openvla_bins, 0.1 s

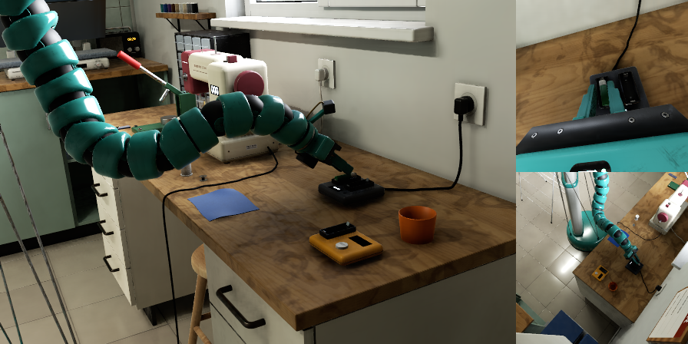R 192 -11 1286, 71 47 52, 46 24 -86, 20. Camera 464, -7 -95 -31

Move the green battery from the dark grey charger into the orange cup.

128 129 128 128 128 128 47
